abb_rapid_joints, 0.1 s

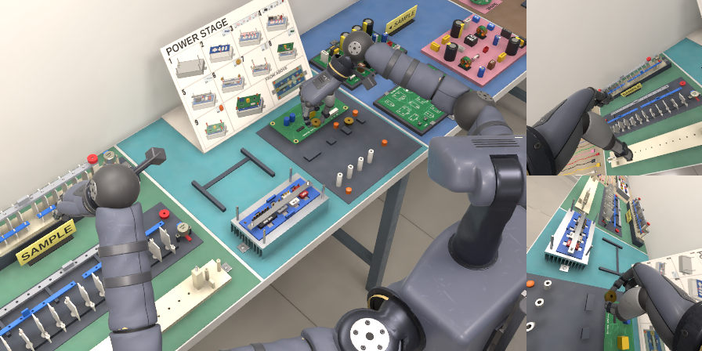R joints 75 40 -62 65 100 -78 -52, 640 -234 124, 0 -1 -100, 32 95 -1, 9, tips 15 29 124, 16 63 126, 7 44 63, -10 41 57, -21 41 51. L joints 98 67 -59 94 74 -97 30, 539 420 353, 0 0 -100, -99 -17 0, 96, tips 15 12 123, 21 -106 124, 4 -106 125, -13 -107 122, -28 -104 102. Torso joints 629. Base. Camera -208 688 1333, 49 -44 -75, -65 -76 1
T_ROB_R: MoveAbsJ [74.8,40.1,-61.7,65.0,99.8,-77.6,-51.7], vmax, fine, tool0;
T_ROB_R: g_MoveTo 9.3;
T_ROB_R: Set_thumb [15.0,29.3,124.4];
T_ROB_R: Set_index [16.2,62.9,125.5];
T_ROB_R: Set_middle [6.8,44.3,63.0];
T_ROB_R: Set_ring [-10.0,40.9,56.8];
T_ROB_R: Set_little [-21.5,40.9,51.3];
T_ROB_L: MoveAbsJ [98.0,66.9,-59.3,93.6,74.0,-96.9,30.4], vmax, fine, tool0;
T_ROB_L: g_MoveTo 96.0;
T_ROB_L: Set_thumb [15.1,12.0,123.1];
T_ROB_L: Set_index [21.1,-105.7,124.2];
T_ROB_L: Set_middle [4.0,-106.2,125.3];
T_ROB_L: Set_ring [-12.5,-106.9,121.5];
T_ROB_L: Set_little [-28.1,-104.4,102.2];
Set_torso [629.0];
Set_base [0.0,0.0,0.0];

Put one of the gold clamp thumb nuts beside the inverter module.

T_ROB_R: MoveAbsJ [75.0,38.7,-64.2,71.8,100.4,-75.8,-47.3], vmax, fine, tool0;
T_ROB_R: g_MoveTo 0.0;
T_ROB_R: Set_thumb [16.8,46.5,119.3];
T_ROB_R: Set_index [18.3,46.5,120.1];
T_ROB_R: Set_middle [6.8,44.5,62.6];
T_ROB_R: Set_ring [-10.0,42.9,55.8];
T_ROB_R: Set_little [-21.5,41.9,51.3];
T_ROB_L: MoveAbsJ [98.1,66.8,-59.3,93.5,74.0,-97.0,30.4], vmax, fine, tool0;
Set_torso [628.0];
